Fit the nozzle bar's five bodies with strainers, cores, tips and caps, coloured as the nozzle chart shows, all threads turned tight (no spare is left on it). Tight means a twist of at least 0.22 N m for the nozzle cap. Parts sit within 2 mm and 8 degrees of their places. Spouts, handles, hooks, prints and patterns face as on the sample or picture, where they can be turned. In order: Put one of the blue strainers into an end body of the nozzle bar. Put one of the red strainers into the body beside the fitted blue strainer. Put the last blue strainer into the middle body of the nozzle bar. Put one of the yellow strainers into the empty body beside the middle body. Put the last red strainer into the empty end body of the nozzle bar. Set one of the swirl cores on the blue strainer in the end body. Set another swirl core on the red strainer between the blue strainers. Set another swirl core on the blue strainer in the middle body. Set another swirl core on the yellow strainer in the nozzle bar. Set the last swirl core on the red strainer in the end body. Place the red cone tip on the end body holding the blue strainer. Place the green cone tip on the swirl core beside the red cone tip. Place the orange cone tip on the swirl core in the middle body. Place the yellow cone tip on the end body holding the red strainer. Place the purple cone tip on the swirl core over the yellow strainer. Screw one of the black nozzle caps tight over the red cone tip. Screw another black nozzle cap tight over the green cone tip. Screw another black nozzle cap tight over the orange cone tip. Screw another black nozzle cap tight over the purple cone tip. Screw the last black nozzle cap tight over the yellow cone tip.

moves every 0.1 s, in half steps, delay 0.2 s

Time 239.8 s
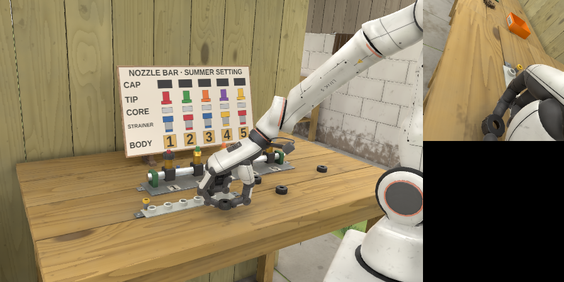C517 R513612477497600500401497490015t524540654i525591656m509562595r486558585l470557576e608487429

R473434580498520499500
R474436582501522498500m500501497r500501497l500501498
R472436581503522499500
R472434581502522501500m500502498r499502498l500501499
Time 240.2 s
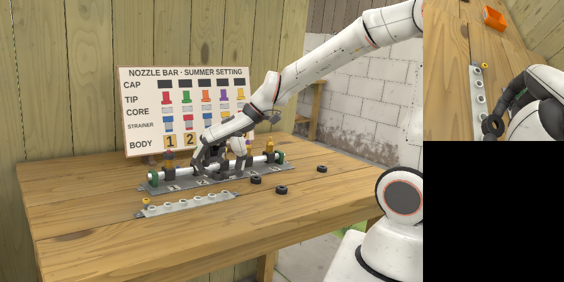C517 R508599492497600499400497503015t524540654i525591656m509562591r486559581l469558574e607487430

R473434580502522501500
R474436580502522501500
R473440584502522501500
R470464585502522501500
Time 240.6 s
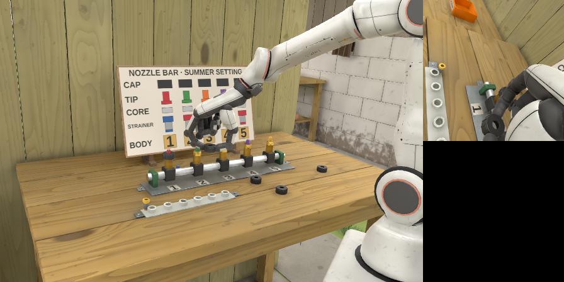C517 R502585510497600500402498519016t524540654i525591656m509564589r486560580l469559572e603488435

R472490581502522501500
R478506567504518502500
R484510548504514502500
R492506523
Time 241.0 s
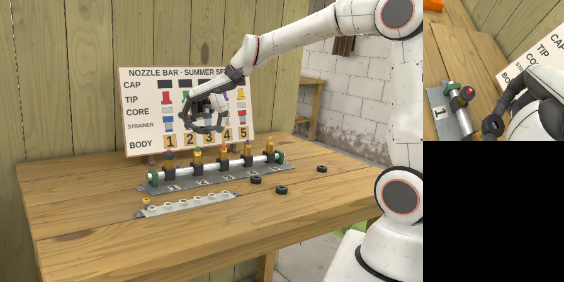C517 R496579528498600500406498535016t524540654i525591656m509564589r486561579l469559572e596490443

hold
hold
R502500496
hold
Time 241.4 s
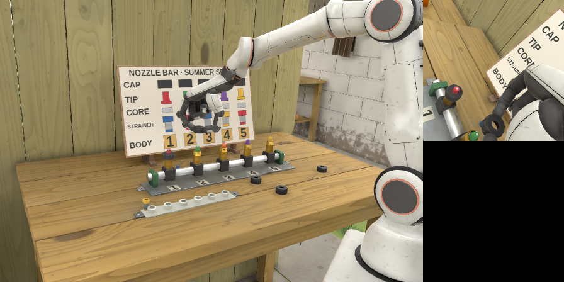C517 R494580533497600501408497539016t524540654i525591656m509564589r486561579l469559572e593491447

hold
R501510498
R499522497
R499532497501502498500
